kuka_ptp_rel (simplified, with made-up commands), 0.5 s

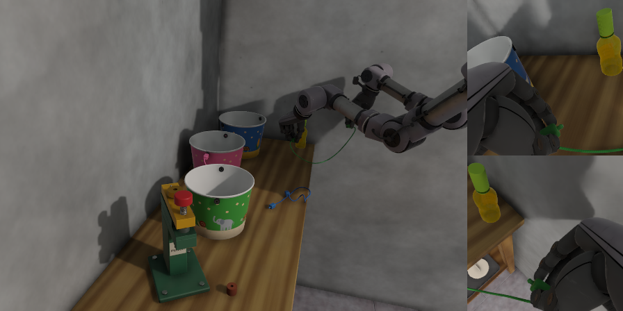R joints 36 -15 71 -11 -89 44, 624 -121 144, -19 42 -89, 79 -47 -39, 8, tips 15 36 124, 22 60 125, 5 59 124, -12 43 56, -28 40 51. L joints 36 -11 65 -1 -62 3, 683 130 116, 1 -18 -98, -100 7 -3, 8, tips 15 -36 124, 21 -59 126, 5 -59 125, -12 -42 56, -28 -39 51. Torso joints 536. Base. Camera -229 1109 627, 73 -55 -41, -59 -81 4

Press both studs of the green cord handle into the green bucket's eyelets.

R: PTP_REL {A1 -4.39, A2 2.50, A3 8.69, A4 13.86, A5 4.46, A6 -26.45}
R: GRIP(0.0)
L: PTP_REL {A1 -0.91, A2 -0.52, A3 10.53, A4 0.16, A5 -8.40, A6 2.79}
L: GRIP(0.0)
